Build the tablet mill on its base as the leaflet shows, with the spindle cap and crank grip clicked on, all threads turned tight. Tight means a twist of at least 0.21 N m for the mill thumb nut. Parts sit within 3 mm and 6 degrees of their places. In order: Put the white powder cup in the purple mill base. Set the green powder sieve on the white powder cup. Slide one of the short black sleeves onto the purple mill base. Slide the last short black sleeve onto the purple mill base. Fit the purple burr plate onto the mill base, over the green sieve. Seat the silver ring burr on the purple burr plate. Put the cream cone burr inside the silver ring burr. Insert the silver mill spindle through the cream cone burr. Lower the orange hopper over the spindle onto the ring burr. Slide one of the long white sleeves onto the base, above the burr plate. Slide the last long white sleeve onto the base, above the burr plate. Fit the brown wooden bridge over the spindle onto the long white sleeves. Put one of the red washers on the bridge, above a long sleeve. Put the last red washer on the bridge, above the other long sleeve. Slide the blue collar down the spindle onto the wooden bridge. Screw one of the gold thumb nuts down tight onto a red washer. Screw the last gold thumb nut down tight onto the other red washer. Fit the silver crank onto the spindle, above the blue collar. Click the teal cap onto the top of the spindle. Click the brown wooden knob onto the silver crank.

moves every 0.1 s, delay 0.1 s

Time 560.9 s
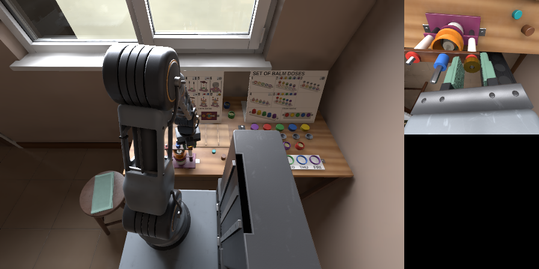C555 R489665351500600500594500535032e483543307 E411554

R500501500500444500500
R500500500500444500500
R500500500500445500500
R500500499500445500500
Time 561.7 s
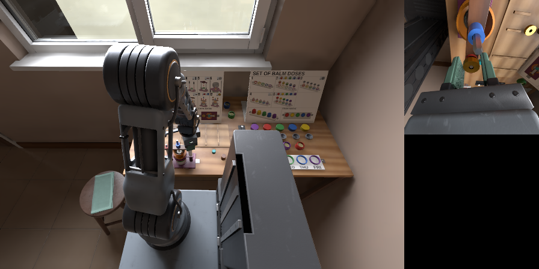C555 R489665351500600499459500591032e483543308 E411554

R500500500500448500500
R500500500500468500500
R500500500500488500500
hold
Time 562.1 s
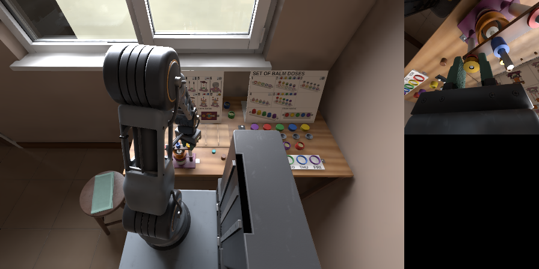C555 R489665351500600499411500545027e483543308 E411554

hold
hold
hold
R500500500500523500500
R500500500501545500500
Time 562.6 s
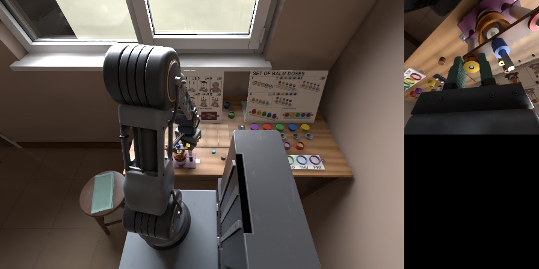C555 R489665351500600499410500543027e483543308 E411554

R500500500501555500500
R500500500500555500500
R500500500500555500500
R500500500500555500500
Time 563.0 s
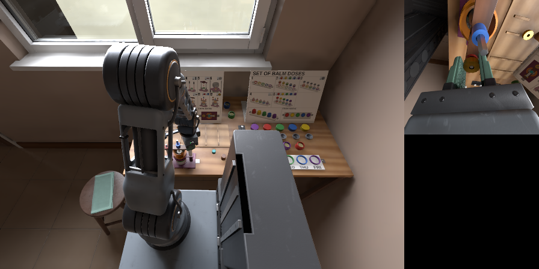C555 R489665351500600500471500596027e483543307 E411554

R500500500500555500500
R500500500500555500500
R500500500500556500500
R500500500501556500500
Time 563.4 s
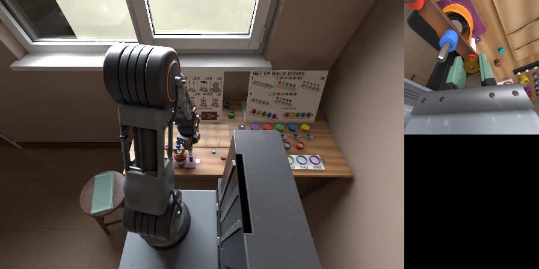C555 R489665351500600499549501587027e483543308 E411554

R500500500501555500500
R500500500500555500500
R500500500500555500500
R500500500500555500500
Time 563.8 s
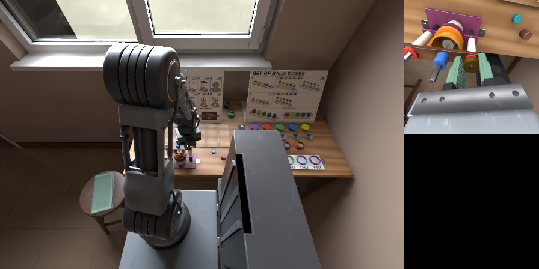C555 R489665351500600500597500524027e483543308 E411554

R500500500500555500500
R500500500500556500500
R500500500501556500500
R499500500501555500500
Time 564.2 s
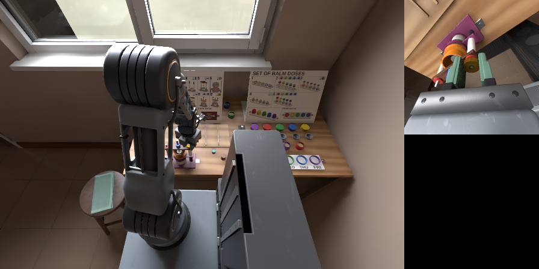C555 R489665351500600499584500445027e483543308 E411554

R499500500500555500500
R499500500500555501500
R499500500500555500500
R499500500501555500500
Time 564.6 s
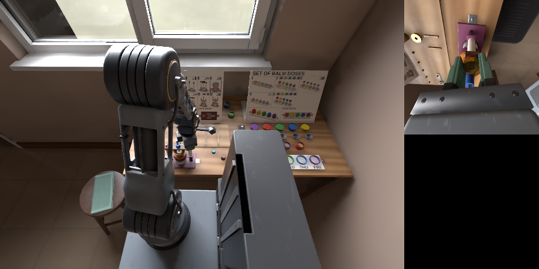C555 R489666351500600499518499402027e483543308 E411554

R499500500501556500500
R499500500501556500500
R499500500501555500500
R499500500501555500500
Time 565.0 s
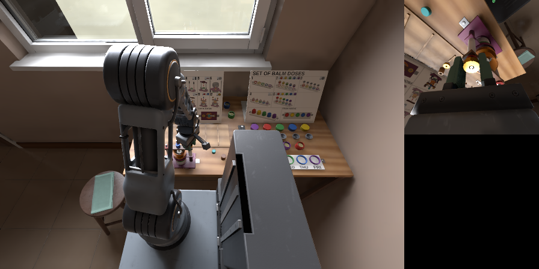C555 R489666351500600499441500419027e483543308 E411554

R500500500500555500500
R500500500500552500510
R499500500500534500506
R499500500501514500500
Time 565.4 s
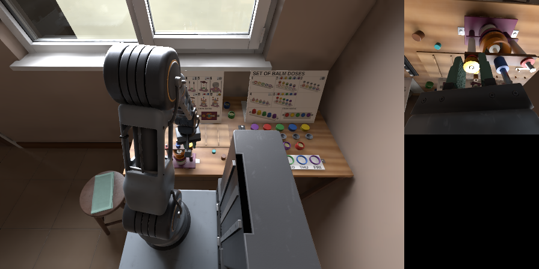C555 R489666351500600499402500482027e483543308 E411554

hold
R499500500500501500500
hold
hold
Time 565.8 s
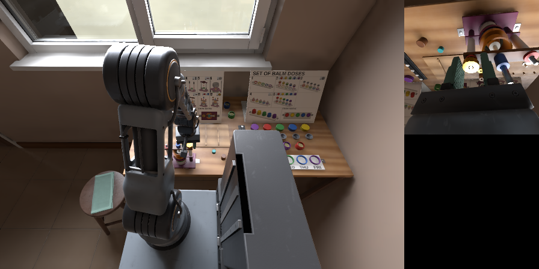C555 R489666351500600500401500489033e483543308 E411554

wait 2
R501500500500477500500
R500500500500454500500
R500500500500445500500
R500500500500444500500
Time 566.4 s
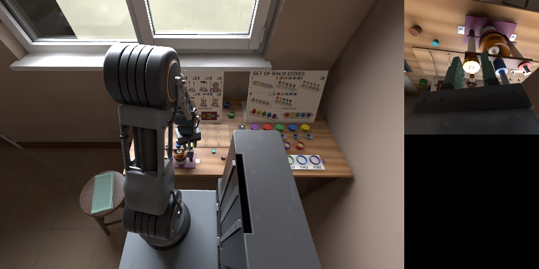C555 R489666351500600500409500458033e483543308 E411554

R500500500500444500500
R500500500499444500500
R500500500499445500500
R500500500500445500500
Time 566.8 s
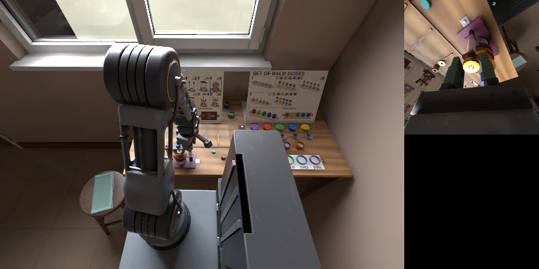C555 R489666351500600500470500405033e483543308 E411554

R500500500500444500500
R500500500500444500500
R500500500500444500500
R500500500500445500500
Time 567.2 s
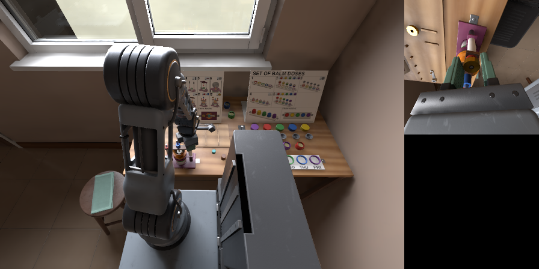C555 R489666351500600500549500413033e483543308 E411554

R500500500500445500500
R500500500500444500500
R500500500500444500500
R500499500500444499500
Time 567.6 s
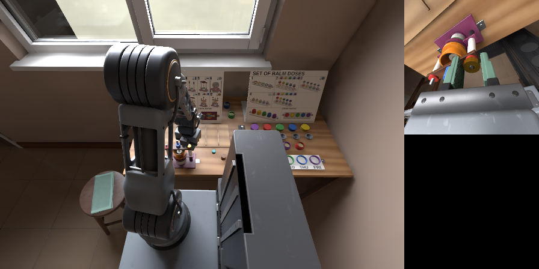C555 R489666351499600500597501476033e483543308 E411554

R500500500500445499500
R500500500499445500500
R500500500499444500500
R500500500500444500500
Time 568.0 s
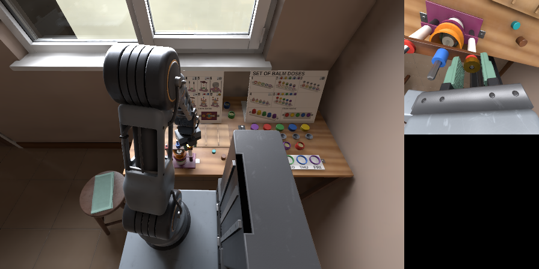C555 R489666351500600500584500554033e483543308 E411554

R500500500500444500500
R500500500500445500500
R500500500500445500500
R500500500500444500500
